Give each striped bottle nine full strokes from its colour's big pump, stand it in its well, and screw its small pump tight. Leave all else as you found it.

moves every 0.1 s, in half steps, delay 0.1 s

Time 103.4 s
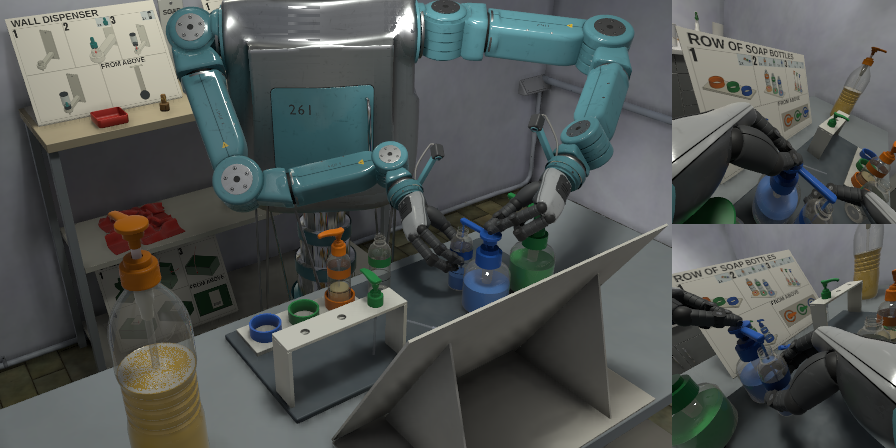C528 R549655508574555462455499411031t515522624i524569625m506569625e453638547 L561636494417556495495501600000t525461625i522452625m506456567e625588583

L497486504t493482493i498514493
L503470505t497484494i502513494
L503462505t498478491i503519491
L500482504t500470486i505527485m500499498
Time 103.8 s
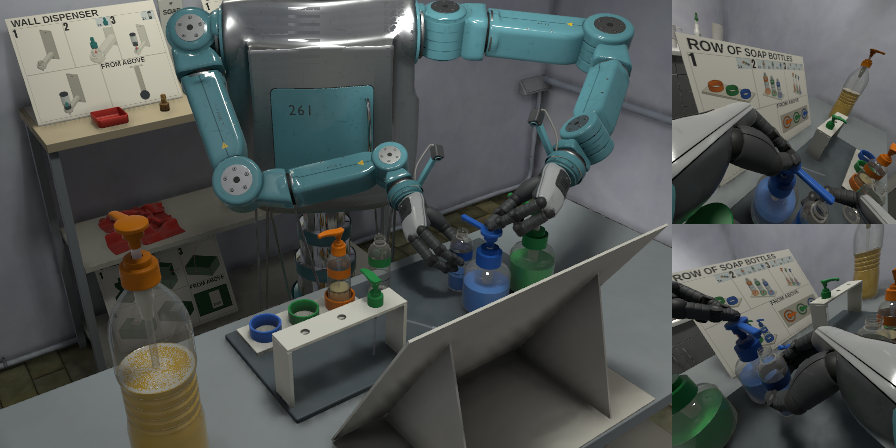C528 R549655508574555462455499411031t515522624i524569625m506569625e453638547 L560630494418557495495501600000t519460625i517451625m506456568e625585585

L500518500m500500497
L500540496t500471486m500500497
L501552497m500500497
L501548497m500499498
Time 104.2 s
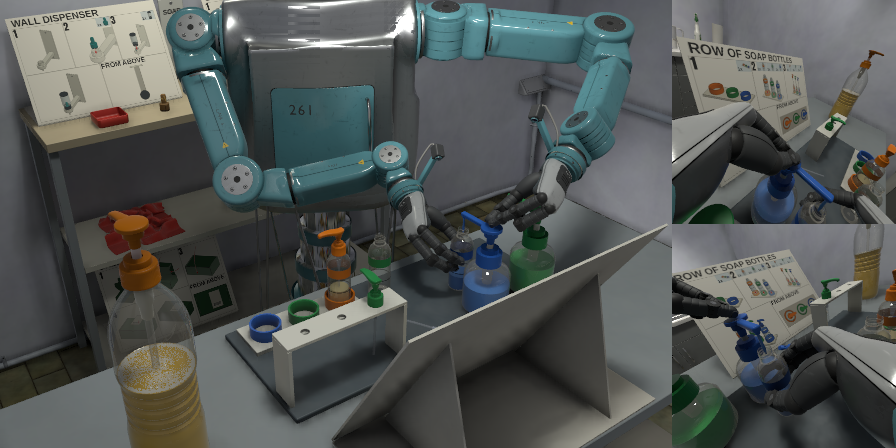C528 R549655508574555462455499411031t515522624i524569625m506569625e453638547 L560633494418556495495501600000t520460625i517452624m506456565e625587584

L502538499t498479491i504518492m500499499
L500516500t497482492i503514493m500499499
L500492504t495496498i499498500m500499498
L500470504t496492497i500500499m500501501
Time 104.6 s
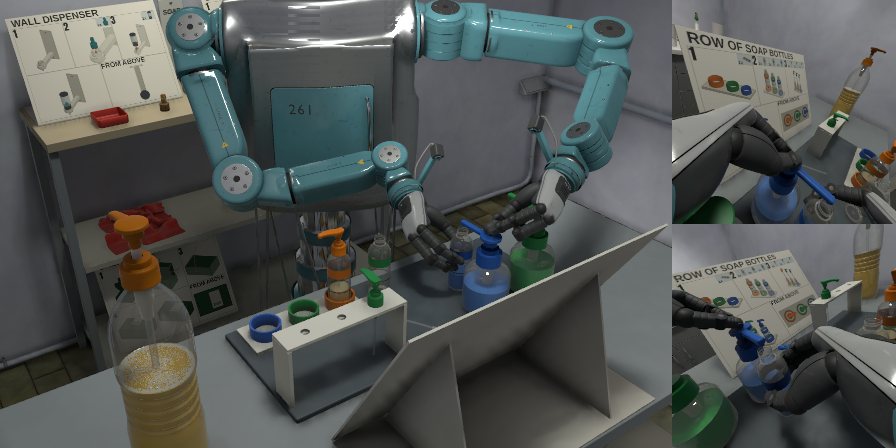C528 R549655508574555462455499411031t515522624i524569625m506569625e453638547 L560635494418556495495501600000t520463625i517454624m506455563e625587584

L500462504t500469485i505524486m500501503
L501482502m500501502
L499518498
L499540498i506528485m500499499e497504486
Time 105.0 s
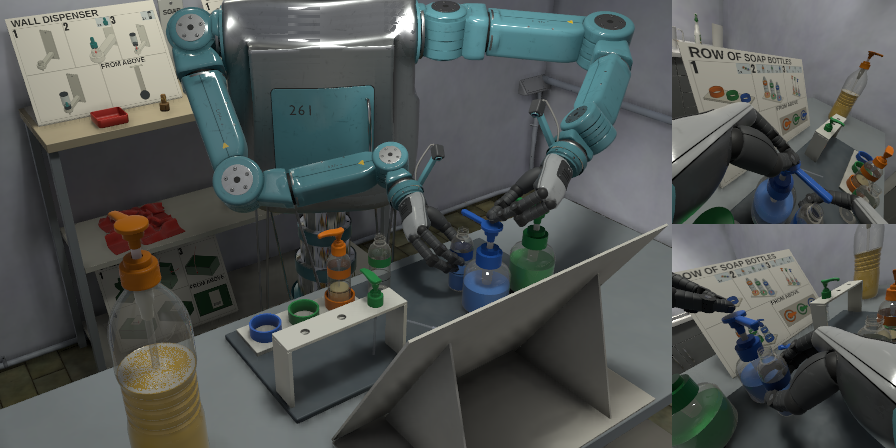C528 R549655508574555462455499411031t515522624i524569625m506569625e453638547 L560630494418557496495500600000t519459624i517451625m506456564e625586585

L499552498t500471486m500499499
L499548498m500500499
L500538500m500500499
L500528500t498478491i503516492
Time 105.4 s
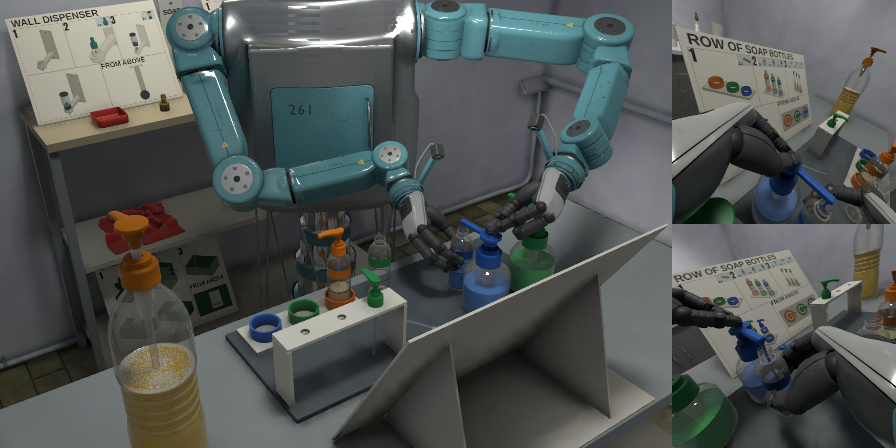C528 R549655508574555462455499411031t515522624i524569625m506569625e453638547 L560635494417556495495501600000t520462625i518454624m506455563e625587583

L499528503t497483494i502510496
Lm500501502
hold
Lm500501503
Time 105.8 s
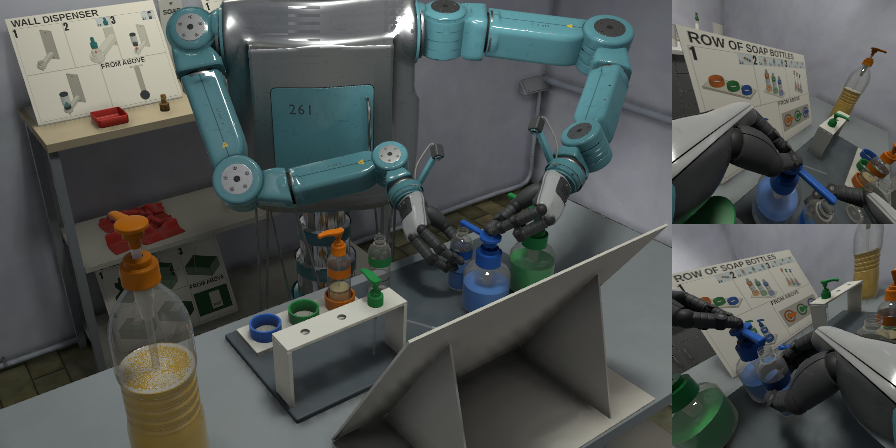C528 R549655508574555462455499411031t515522624i524569625m506569625e453638547 L560636494417556495495501600000t522463625i519455624m506455564e625587583

L499512503
L499488503m500500502
L489460501502504495500t495485494i500508496
L479442497499506489500t495496497i499496500m500500504
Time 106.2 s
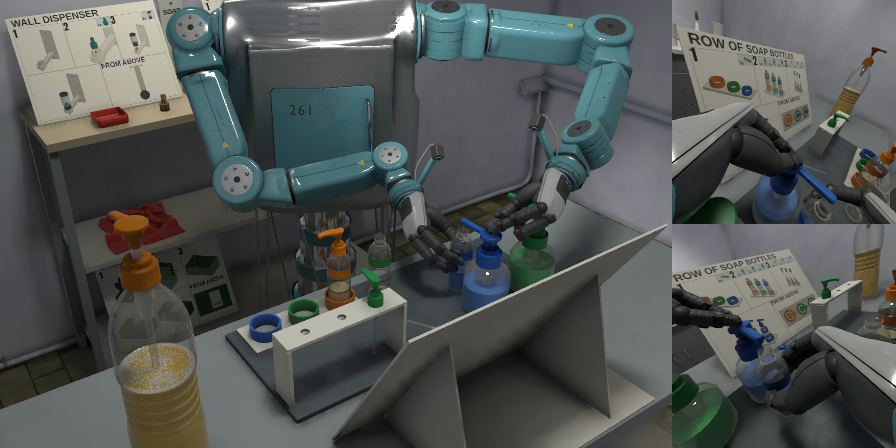C528 R549655508574555462455499411031t515522624i524569625m506569625e453638547 L560633494418557496495500600000t521463625i519454624m506456566e625585584

R492494511 L463452489498510483500t495511500i498481502m500500506
R478486528 L449478478497516475500t496517501i497478502m500500506
R461474521501494502500 L439504472497518470500t498515501i498482501m500500505
R446458489500482500500e431488463 L436512469497518470500t499508500m500500502e473476422
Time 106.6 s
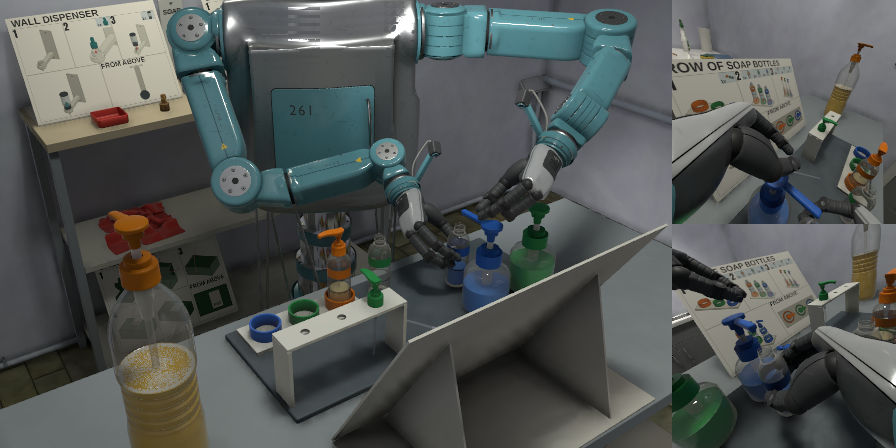C528 R546653512574555462455499410031t515522624i524569625m506569625e449640546 L552626491427568502505502600012t516472625i516434626m506456573e623582574

R437444457500474500500e408470443 L437514471495518471500i500497499m500500501e467472423
R436438442500472500500e400458442 L437516471495520471500
R437436439500470500500e399450449 L447520473497520470500
R436436438500470500500e398440456 L460528473497518470500
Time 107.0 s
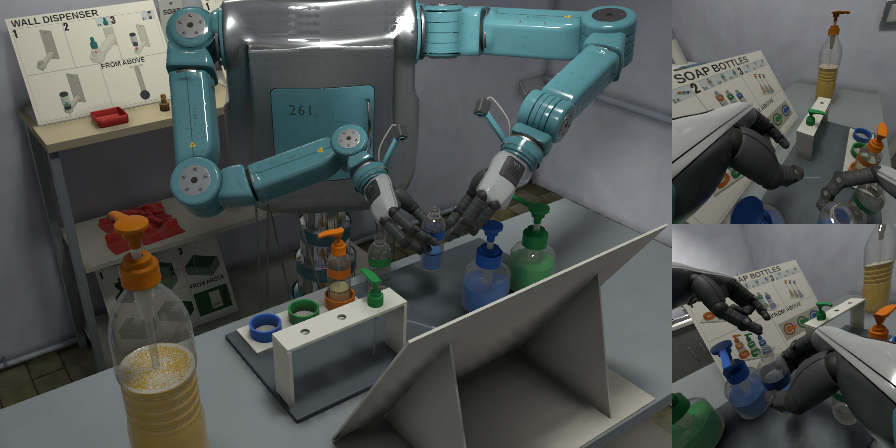C528 R533641503580556477473499404031t515522624i524568625m506569625e428631535 L539630485444582510520502598019t515477625i516430626m506456574e615576558

R435436436500470500500t503525493i498487496m500489496e401432461 L478536473495518471500
R438438437502470499500e407426470 L496546473495518471500
R433446439502470499500e406424481 L509554473497518470500
R423460442500468500500e403420494 L515556472497520470500
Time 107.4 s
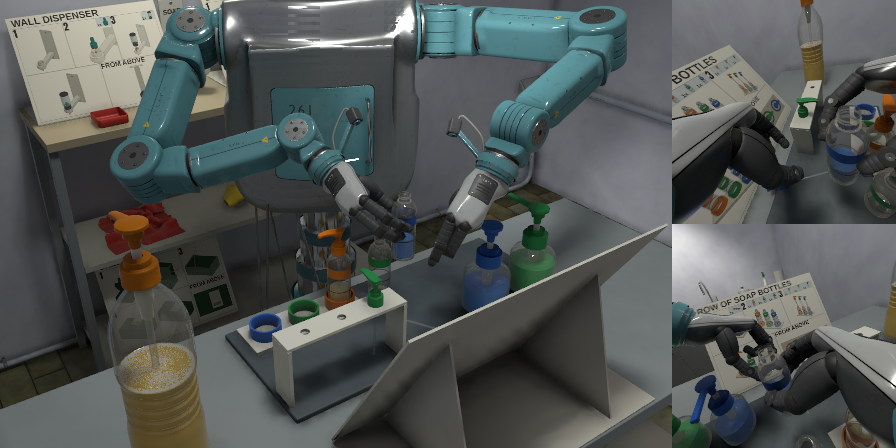C528 R520627490583556496495499400031t515522624i523568625m507569625e408616528 L536639479465593513533499594019t515477625i515429626m506456574e607576548

R414486451500466500500e405424506 L516556474495520471500
R408516462502466499500e415430517 L515556475495518471500
R415532472502472499500e433432517 L512550479497516475500
R432530480501480497500e457434508 L508536485498510483500
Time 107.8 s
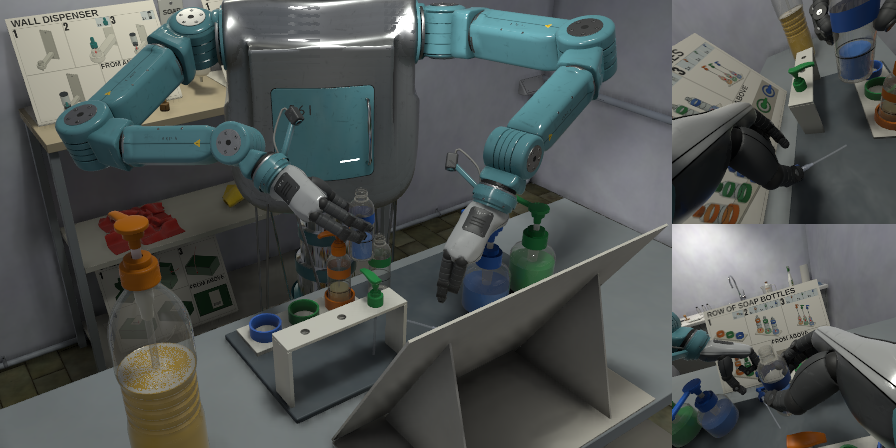C528 R501626482582555516519499402031t515522624i523568625m507569625e390600530 L540651474487598514546493589019t515477625i515429626m506456574e600578541

R446526484500484500500e474456506 L507528492498506487500
R452524483501486502500e484498512 L505524493497506490500
R446528484500482500500e488544521 L502524495497504495500
R431538482500476500500e492568529 L502528499
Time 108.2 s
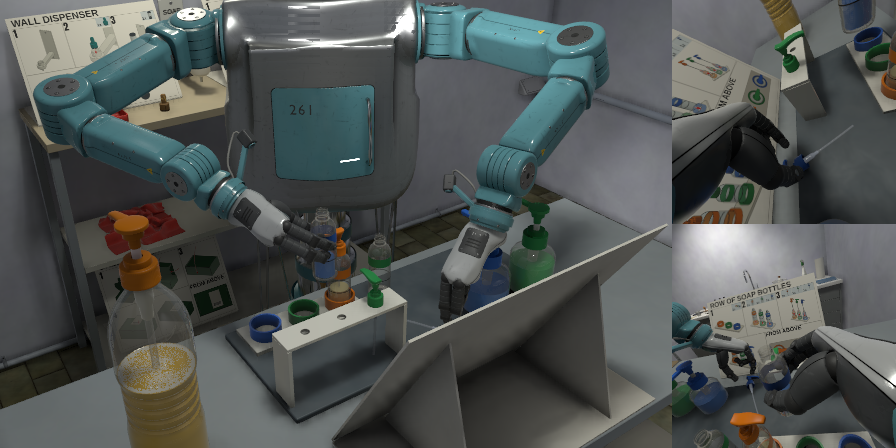C528 R489631478579555525531500405031t515522624i523568625m507569625e386599533 L542657472497599513550490586019t515477625i515429626m506456574e597580538

R425538483500474500500 L500524500
R428534484500474500500 L500512500
R438534486499478498500
R450534489499482498500
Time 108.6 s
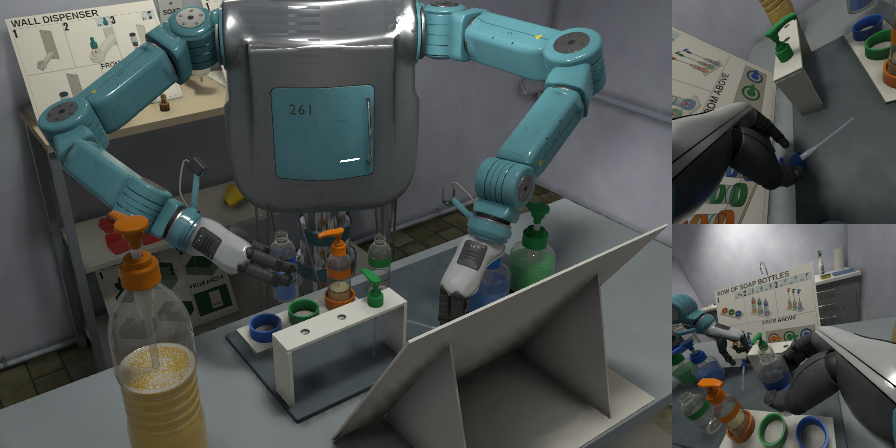C528 R473639475574555539547500412031t515522624i523568625m507569625e387609537 L542661472497599513550490586019t515477625i515429626m506456574e597582538

R469534495500486500500
R492532502
R505526506 L500500500
hold
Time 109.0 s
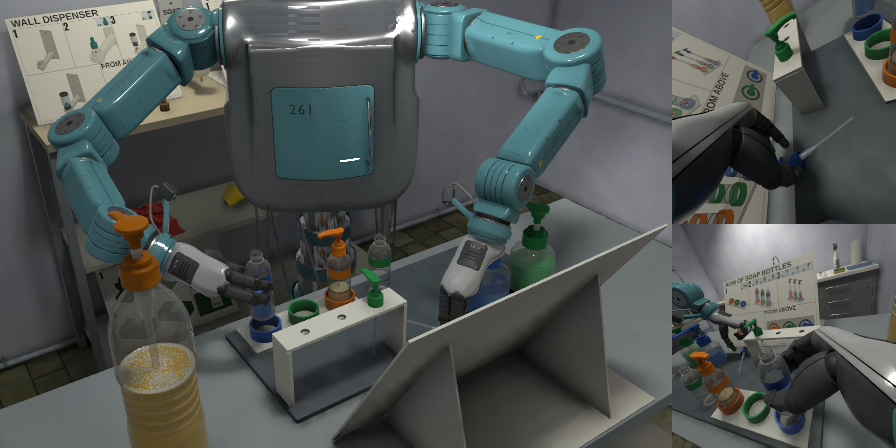C528 R468646475571554545554499416031t515522624i523568625m507569625e389613536 L542661472497599513550490586019t515477625i515429626m506456574e597582538

hold
hold
hold
hold
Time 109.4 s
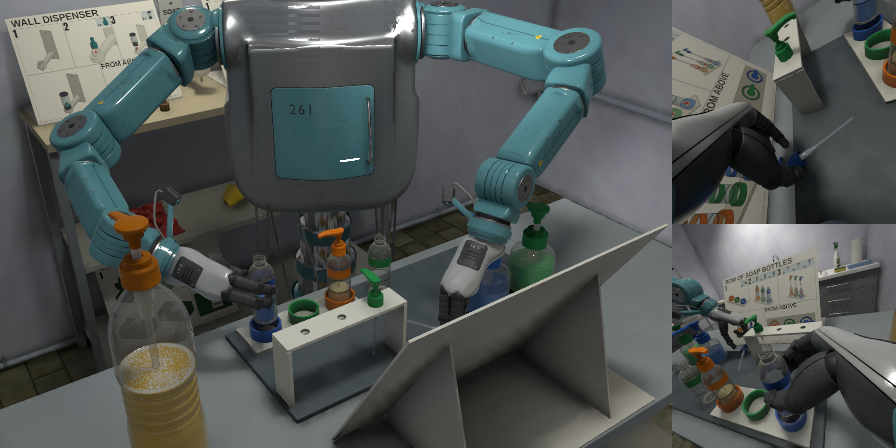C528 R468647475571555545554499416031t515522624i523568625m507569625e389613537 L542661472497599513550490586019t515477625i515429626m506456574e597582538

R501500502
hold
hold
R498500501
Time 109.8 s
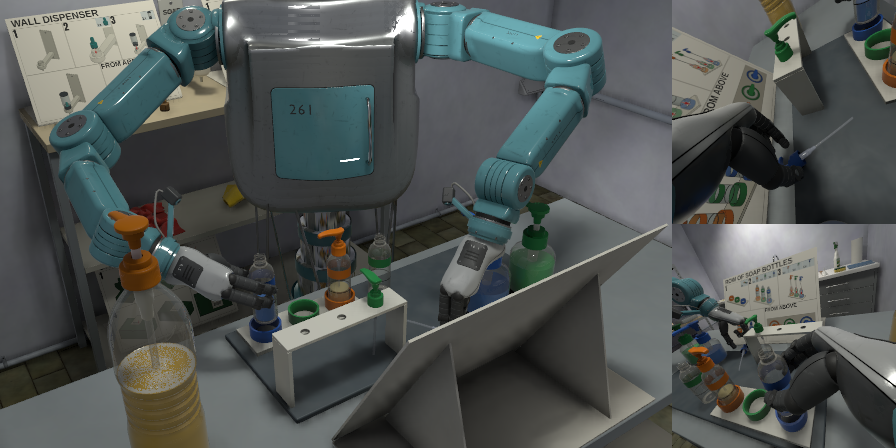C528 R468647475571555545554499416031t515522624i523568625m507569625e389613537 L542661472497599513550490586019t515477625i515429626m506456574e597582538

hold
Rt503523494i499489497m499490497
R502504499t502519496i499490498m499492498 L500504500
R502508499t502516497i499492498m499493498 L500510500
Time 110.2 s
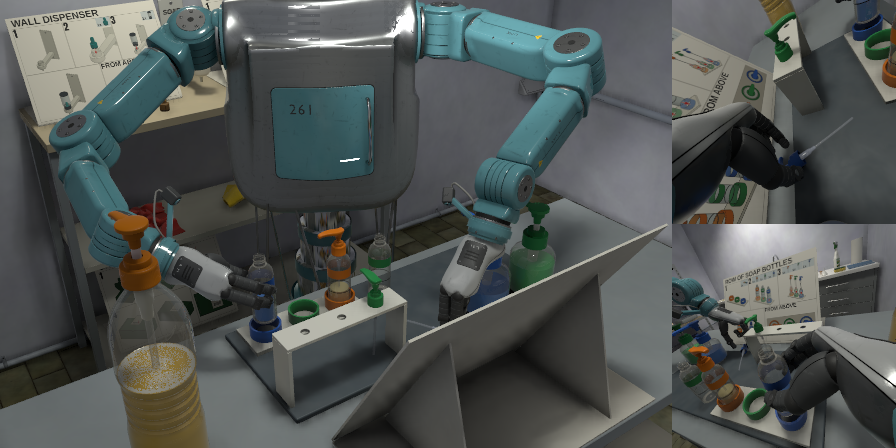C528 R468647475571555545554499416031t515522624i523569625m507569625e389613537 L542661472497599513550490586019t515477625i515429626m506456574e597582538

R500512500t502514497m500494498 L500518500
R497516499t501513497i499493498 L500522500
R500518500t501512498i499494499m500495499 L500520500
R500520500m500496499 L500516500t500497500i500502500
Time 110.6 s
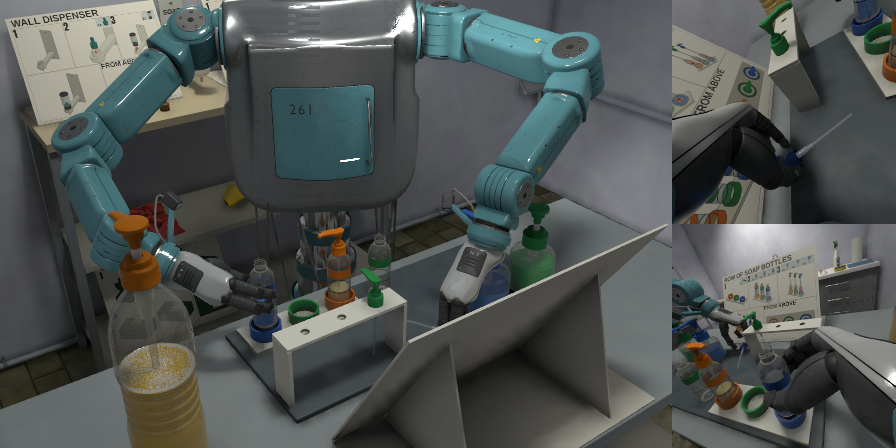C528 R468650475571555545554499416032t515522624i523569625m507569625e390615537 L542665472497599513550490586019t515477625i515429626m506456574e596584537

R500520500t501511498i499495499 L500510500t500494500i500505500
R500516500 L500506500t500494500
R500510500 Lt500495500i500505500
R500506500 Lt500495500i500505500
